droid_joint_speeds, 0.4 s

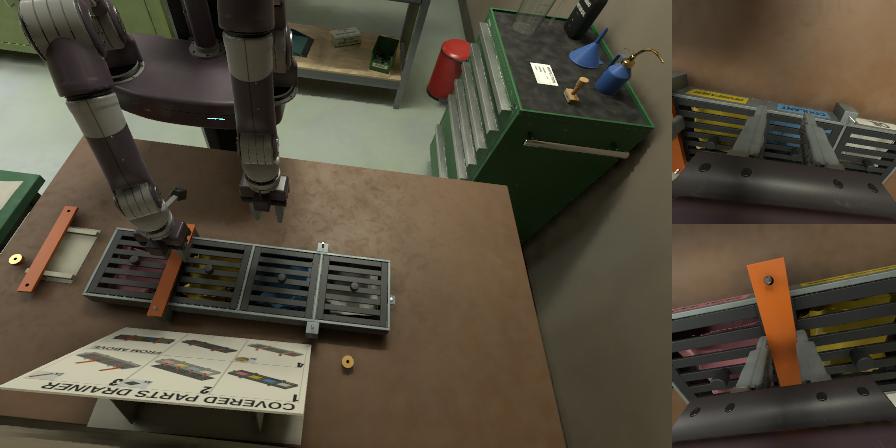R joints -29 37 44 69 0 30 29, 436 16 57, 0 0 -100, 1 100 0, 32. L joints 7 13 35 115 0 17 -8, 347 227 140, 0 0 -100, 0 100 0, 42. Torso joints 813. Base. Camera 776 365 812, -53 3 -85, -8 99 8

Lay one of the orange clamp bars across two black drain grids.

[-0.01, 0.01, 0.00, -0.01, 0.00, 0.01, 0.01, 0.52, 0.00, 0.00, 0.00, 0.00, 0.00, 0.00, 0.00, 0.55, 0.000, 0.000, 0.000, 0.000]
